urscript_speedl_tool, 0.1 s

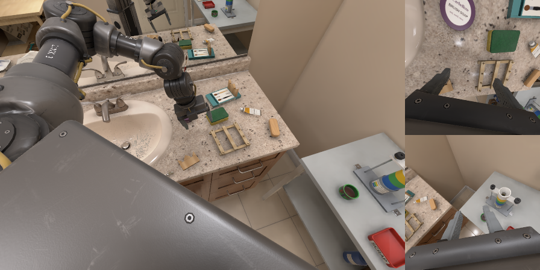R 541 369 146, 27 70 66, 93 0 -38, 45. L -17 574 428, 27 96 4, 94 -27 19, 94. Base. Head 31 57. Camera 1547, 0 84 54, 100 0 0

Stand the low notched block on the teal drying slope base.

speedl(in_tool([0.000, 0.000, 0.000, 0.00, 0.00, 0.00]), a=5) # right
rq_move(150) # right
speedl(in_tool([-0.094, -0.099, 0.016, 0.22, -0.33, -0.60]), a=5) # left
rq_move(37) # left
set_base([0.000, 0.000, 0.00])
set_head([0.00, 0.00])
